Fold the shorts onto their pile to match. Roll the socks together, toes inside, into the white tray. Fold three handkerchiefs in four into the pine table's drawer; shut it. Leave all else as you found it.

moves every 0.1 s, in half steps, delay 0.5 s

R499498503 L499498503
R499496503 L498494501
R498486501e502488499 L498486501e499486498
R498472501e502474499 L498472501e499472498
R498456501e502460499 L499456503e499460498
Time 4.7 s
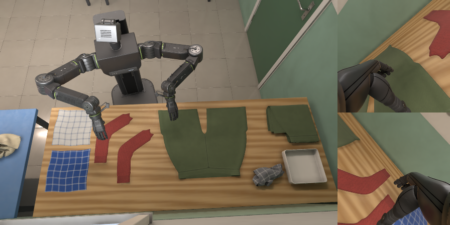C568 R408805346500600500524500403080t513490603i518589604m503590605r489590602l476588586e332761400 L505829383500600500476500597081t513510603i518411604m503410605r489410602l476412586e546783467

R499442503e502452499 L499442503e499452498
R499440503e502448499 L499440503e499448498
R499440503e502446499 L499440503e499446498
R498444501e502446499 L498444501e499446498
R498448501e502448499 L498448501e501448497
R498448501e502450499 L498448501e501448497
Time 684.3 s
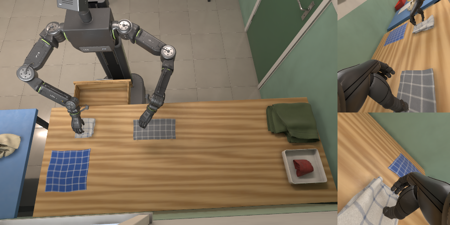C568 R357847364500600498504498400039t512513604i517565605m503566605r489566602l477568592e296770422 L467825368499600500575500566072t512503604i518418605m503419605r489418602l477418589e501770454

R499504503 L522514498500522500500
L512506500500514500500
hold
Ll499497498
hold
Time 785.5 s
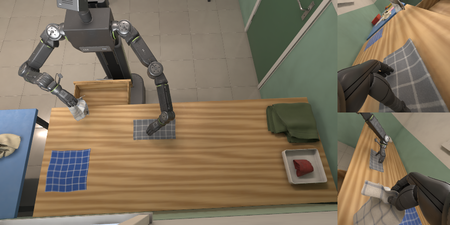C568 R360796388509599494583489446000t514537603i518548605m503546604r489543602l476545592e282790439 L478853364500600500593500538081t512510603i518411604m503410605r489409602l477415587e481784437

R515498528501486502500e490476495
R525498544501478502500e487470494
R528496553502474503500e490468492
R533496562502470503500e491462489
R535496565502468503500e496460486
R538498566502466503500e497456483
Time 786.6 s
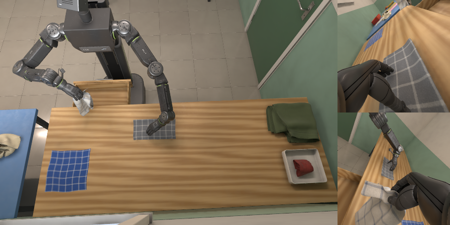C568 R368795402507600497594493468000t514537603i518548605m503546604r489543602l476545592e279780437 L478853364500600500593500538081t512510603i518411604m503410605r489409602l477415587e481784437

R548516567502482503500t501512495e534502472
R550522566500482504500
R548528562499482503500
R544530560499484503500
R537534552501484502500i500490496
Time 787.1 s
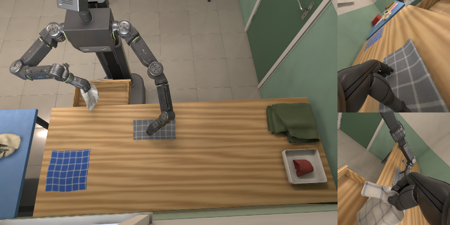C568 R376796414504600499599496486000t513537603i517548605m503546604r489543602l476545592e281775433 L478853364500600500593500538081t512510603i518411604m503410605r489409602l477415587e482785437

R531536547501486502500
R524544539
R521552534
R516564530
R515572528
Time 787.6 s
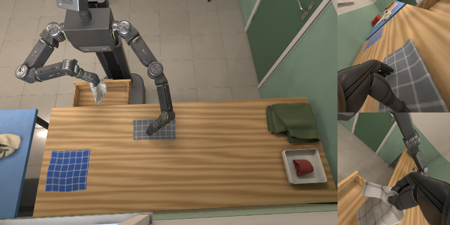C568 R387802428501600500600499500000t513537603i517549605m503546604r489543602l476545592e291778426 L478853364500600500593500538081t512510603i518411604m503410605r489409602l477415587e481784437

R511574526
R512570523
R510560520
R507548515
R502530511
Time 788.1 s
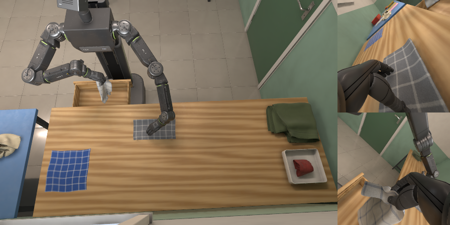C568 R391812435501600500600499504000t514537603i518548605m503546604r489543602l476545592e295784426 L478853364500600500593500538081t512510603i518411604m503410605r489409602l477415587e481784437

hold
hold
hold
hold
hold
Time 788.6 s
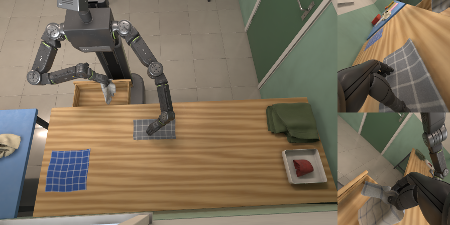C568 R394826439501600500600499504000t514537603i518548605m503546604r489543602l476545592e297793430 L478853364500600500593500538081t512510603i518411604m503410605r489409602l477415587e481784437

hold
hold
hold
hold
hold
hold
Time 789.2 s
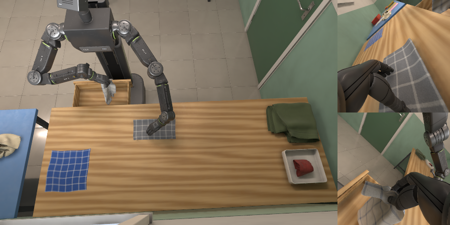C568 R393827439501600500600499504000t514537603i518548605m503546604r489543602l476545592e297794431 L478853364500600500593500538081t512510603i518411604m503410605r489409602l477415587e481784437

hold
R489510502499500503500
R479522501
R469534500500500504500
R463540501500500504500
R457542503500500504500
R453540501499500506500
R449538501
R446534500
R440532502500500504500
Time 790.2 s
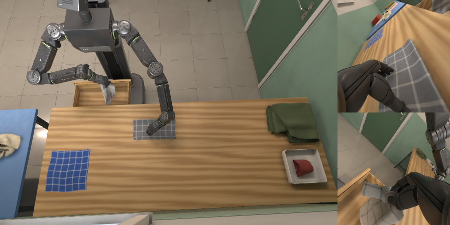C568 R390831439499600500600501504000t514537603i518548605m503546604r489543602l476545592e293795433 L478853364500600500593500538081t512510603i518411604m503410605r489409602l477415587e481784437

R437530501
R434528500500500504500
R433526499
R433526499499500503500
R434526500500500504500
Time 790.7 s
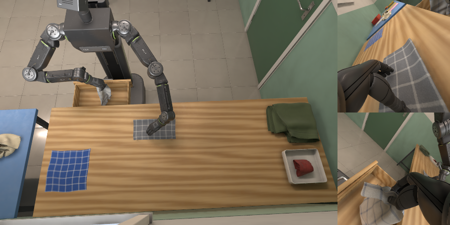C568 R380839438496600500600504504000t514537603i518548605m503546604r489543602l476545592e283794441 L478853364500600500593500538081t512510603i518411604m503410605r489409602l477415587e481784437

R434524500499500506500
R434522500499500506500
R433522499499500506500
R433522499
R433520499500500504500
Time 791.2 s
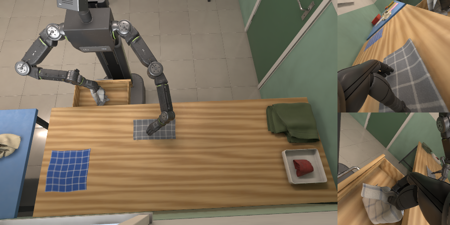C568 R368844438494600500600506504000t514537603i518548605m503546604r489543602l476545592e275790448 L478853364500600500593500538081t512510603i518411604m503410605r489409602l477415587e481784437

R434520500500500504500
R436520499501500506500
R437520501500500507500
R436520499
R434520500499500506500
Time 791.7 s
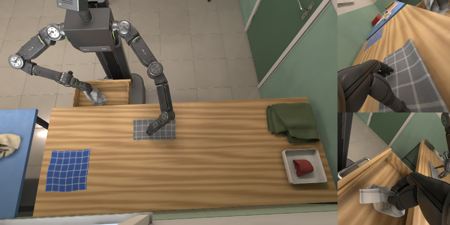C568 R352850437491600500599509504000t514537603i518548605m503546604r489543602l476545592e265783458 L478853364500600500593500538081t512510603i518411604m503410605r489409602l477415587e481784437

R436518499500500507500
R439518500500500507500
R448516499
R458512500500500504500
R475508501
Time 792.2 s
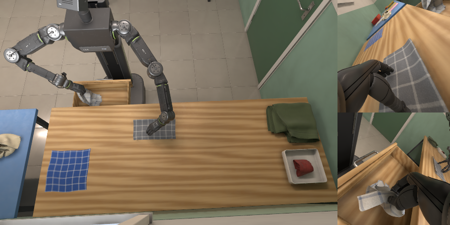C568 R339854437487599500599513504000t514537603i518548605m503546604r489543602l476545592e261777465 L478853364500600500593500538081t512510603i518411604m503410605r489409602l477415587e481784437

hold
R496500500
hold
hold
hold
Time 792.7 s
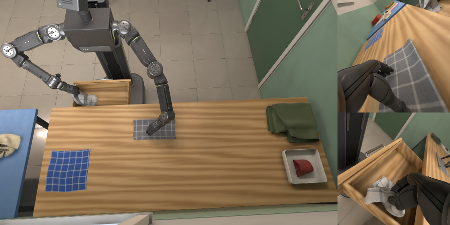C568 R328858436484599500599516504000t514537603i518548605m503546604r489543602l476545592e259774469 L478853364500600500593500538081t512510603i518411604m503410605r489409602l477415587e481784437

hold
hold
R502500503
hold
hold
R501498502
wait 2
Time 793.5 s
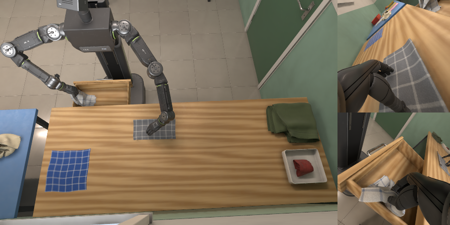C568 R326858436483599500598517504000t514537603i518548605m503546604r489543602l476545592e258774469 L478853364500600500593500538081t512510603i518411604m503410605r489409602l477415587e481784437

R514488501499500498500 L499490503500498500500t500497501i500502501m500501500r500502500l499498499
R531478500500500496500 L500484504499496503500t500492502i500504501m500503500r500503500l499499499
R548466498499500494500 L503474505499494506500t500499500i500501500m500501500
R558460499499500491500e511506472 L501470506497492507500t500494502i500504501m500504500r500502500l500500501
R566456500499498491500 L502466508497492507500t500502500i499500500m500502500
R570454499500500488500 L501466509498492508500t501500500i500502500r500502500
R573454500501500490500 L501466509499490510500t500501500m500502500
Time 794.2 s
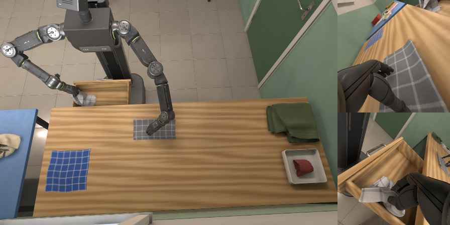C568 R327857436483599500599517504000t514537603i518548605m503546604r489543602l476545592e258774469 L478852364500600500592500538081t512509604i518412605m503411605r489411603l477415587e481784437

R573456500499500491500 L499468510501484513500t500498500i500502500l500498499
R575458500500500493500 L498470513502478518500t500498501m501500500r500502500l500501501e530488526
R583460501500502493500 L497470514505474523500t500492502i500505501m500502500r500503500l500503502
R587462500500502493500 L496470517506474522500t500499500i500501500m500499500l500501501
R590462501500504493500 L494472520506474522500t500497501i500502501m500501500r500503500l500503502
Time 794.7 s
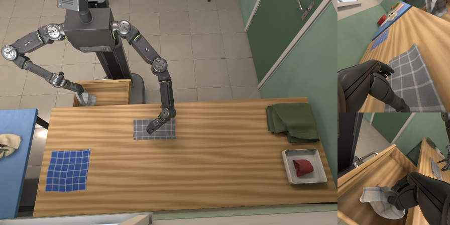C568 R340849436489599499599511504000t514537603i518548605m503546604r489543602l476545592e260775464 L478846365496600498590505543079t513507604i518416605m503414605r489414603l476415587e488782442

R588462502499502494500 L491472524506474522500t500504499i500500499m500502500r500501500l500501501
R585460501499502494500 L490472525506474522500t500500499i500502500m500504500r500503500l500503501
R578460501499502494500 L490472525506476522500m500505500
R571458501500504493500 L489474523505476520500i500502500m500504500r500503500l500502501
R560456498500504493500 L489476523506476522500t500499500i500499500m500500499
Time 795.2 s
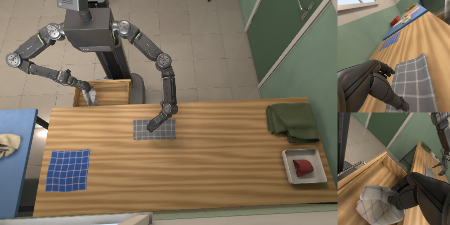C568 R360840436495600500600505503000t514537603i518548605m503546604r489543602l476545592e268782452 L477839368481598499579515559072t513502606i518419606m503415605r490417602l476416588e496780450

R549454496499504494500 L487478525509474523500t500496501i500503500m500501500r500502500
R538452493499506494500 L487478525510470524500t500499500i500501500m500502500
R531448490500508496500 L485478526511468526500t500499500i500501500m500501500r500502500l500501500
R528444485500510496500 L485478526511468526500t500495500i500502500m500502500
R526440481500510496500 L485478526511468526500t500499499i500503500m500503500r500502500l500502501
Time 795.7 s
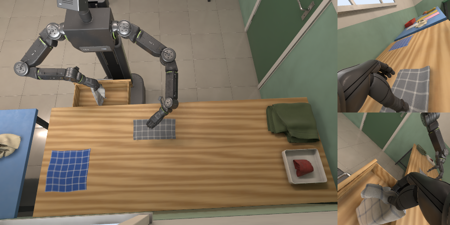C568 R375832436498600500600502501000t514537603i518548605m503546604r489543602l476545592e278787442 L475835372468595499565523572068t513501605i518421606m503421605r490421602l477422591e501778458

R524440478500510496500e522472467 L484480524511468526500t500498499
R522438475501508497500 L482480525511468526500t500501500i500501500m500501500r500502500l500502501
R520438471499508498500 L481482526513470525500t500493500i500504500m500503500
R519436470499508498500 L479482527513470525500t500498500i500499500m500501500r500503500l500502501
R519438470498510497500 L479486527511470526500t500494500i500501500m500502500r500502500
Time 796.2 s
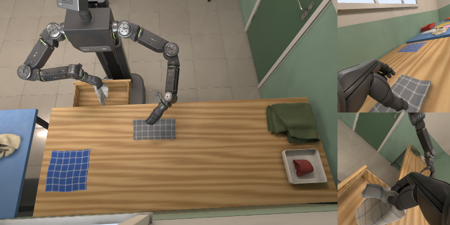C568 R383821433502600500600498496000t514537603i518548605m503546604r489543602l476545592e285786435 L472830377453588497543527586062t513498605i518423606m503422605r490423602l477422590e506776467

R516440469500510496500 L479488527511470526500t499500500i500501500m500502500l500502500
R517442466500510496500 L478492525511470526500t500497500i500502500m500501500r500501500
R516444464500510496500 L476494526510470524500t500493500i500504500m500502500r500502500l500501500
R516446462498510497500 L476498526505472527500t500501500i500499500m500501500e504510533
R514448458498512497500 L474500526502474529500t500496500i500502500m500503500r500502500l500501500e500530538
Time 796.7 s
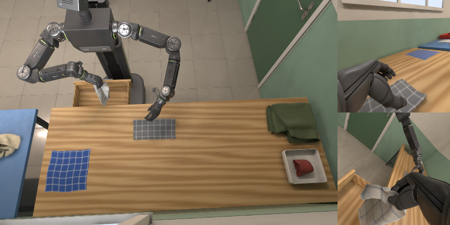C568 R388808427503600499599497489000t514537603i518548605m503546604r489543602l476545592e290780428 L468826381439578491517524596055t513494605i517426606m503426605r490426602l477424592e509773475

R515448456498514497500 L474502526498474532500t500503500m500502500e495550545
R514448451497514495500 L475502525498474532500t500501500m500502500r500501500l500501500e491560550
R514448447497514495500 L476504526498474532500
R515450444499514494500 L476504526497474530500i500501500m500501500r500501500l500501500
R514450442499514494500e518466487 L475502527497474530500t500496500i500502500
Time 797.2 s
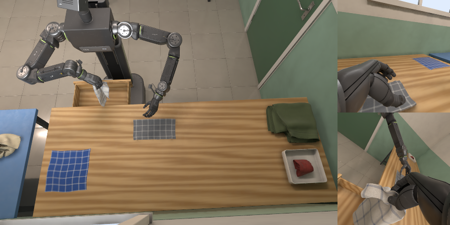C568 R392796419506600499598494482000t514537603i518548605m503546604r489543602l476545592e294774424 L463825386427566481491519598049t513490605i517428606m504428605r490428602l477426592e511771482

R514452439497514495500e516452488 L474502526496474531500t500499500m500502500r500502500l500502500
R512456439497514495500e519452488 L472502527497472533500t500497500m500501500l500501500
R511458437497516495500 L471504525497472533500t500492499i500504500m500503500r500502500l500501500
R510462440497516495500 L468504524498472534500t500500499i500501500m500501500e445582552
R510464440497516495500 L467502523496472535500t500501500l500501500e437580551
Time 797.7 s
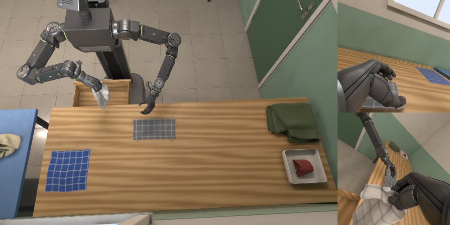C568 R397785406509600497595491471000t514537603i518548605m503546604r489543602l476545592e300768420 L456825391419547464467515593048t513491605i517430606m504430605r490430602l477428592e508785495

R510470440498514497500 L464502522492472533500e424582552
R508472441498514497500 L463504523490472530500i500500499m500501500r500501500l500501500
R507476439498512497500 L456506525484472527500i500501500
R508476436497512495500 L454508524480472524500m499500500r500501500l500501500
R507478435497512495500 L450510522477470524500t500499500m500501500
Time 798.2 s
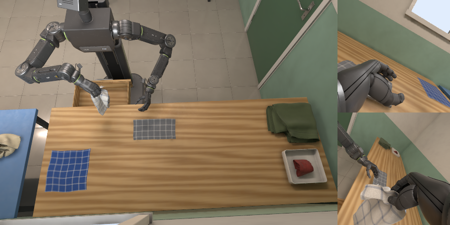C568 R399777394511599495592488462000t513537603i518548605m503546604r489543602l476545592e303761418 L451825395419528449448507585040t513486604i517433606m504432605r490432602l477430592e500799505

R507480435497512495500 L450510522477470524500r500501500l500501500
R507482439496510498500 L449512520477470524500t500494500i500503500m500502500
R507484446496510498500 L453512519479474523500t500499500i500501500m500501500e257522509
R504490465 L468508513486482516500e345504500
R501494483 Le441498499
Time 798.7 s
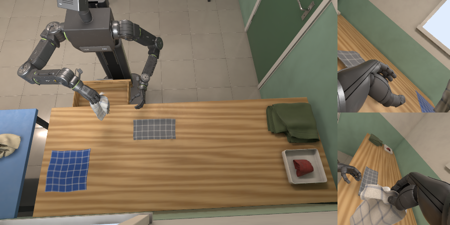C568 R402771379514599493587485453000t513537603i518548605m503546604r489543602l476545592e309758415 L442826399429503429429503571043t513488605i517433606m503433605r490433602l477431592e469823519

L495500503e504500500
Le526502500
R501498502 L499500503498500501500r500501500e527502502
R500496493500502500500 L493502504496496505500e498500501
R501494483 L485504507493492507500e461496498
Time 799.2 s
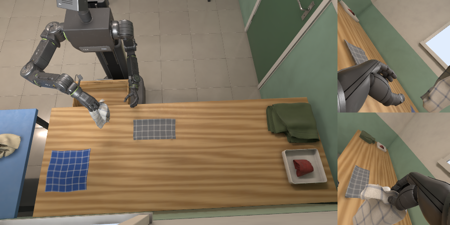C568 R403769369515599491584483449000t513537603i518548605m503547604r489543602l476545592e314756414 L435827401442486420419501558039t513486605i517435606m503434605r490433602l477432592e430829523

R502494485499504498500 L485504507493490507500e453496496
Le467498497
hold
R499498503500500500500
hold
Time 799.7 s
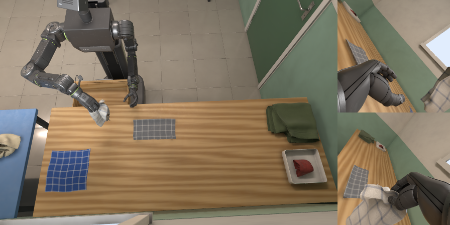C568 R404768368515598491584483448000t513537603i518548605m503547604r489543602l476545592e315756414 L434827402444483419418501557040t513487605i517435606m503434605r490434602l477432592e431829523

hold
hold
hold
hold
hold
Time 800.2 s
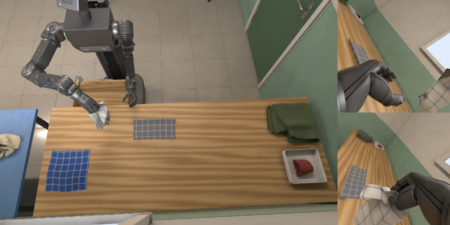C568 R404768366515598490583482447000t513537603i518548605m503547604r489543602l476545592e316756414 L433828402447479417416500554040t513487605i517435606m503434605r490434602l477432592e425828523

hold
hold
hold
hold
hold
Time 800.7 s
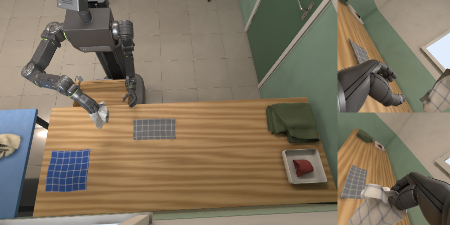C568 R404768366515598490583482447000t513537603i518548605m503547604r489543602l476545592e316756414 L433828402447479417416500554040t513487605i517435606m503434605r490434602l477432592e425829523

hold
hold
hold
hold
hold
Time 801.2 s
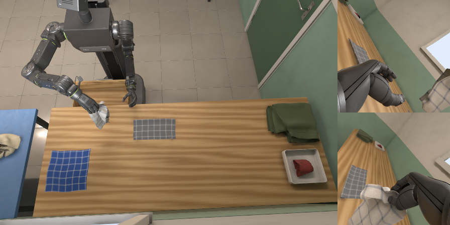C568 R404768366515598490583482447000t513537603i518548605m503547604r489543602l476545592e316756414 L433828402447479417416500554040t513487605i517435606m503434605r490434602l477432592e425829523

hold
hold
hold
hold
hold
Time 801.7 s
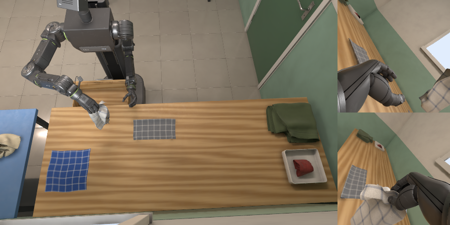C568 R404768366515598490583482447000t513537603i518548605m503547604r489543602l476545592e316756414 L433828402447479417416500554040t513487605i517435606m503434605r490434602l477432592e425829523

L505490497504506502500m500501500l500501500
L510480494509514504500t500499500i500501500r500501500
R501498502 L514470489513520506500l500501500
L518464487516524507500l500501500
L519460486517528508500
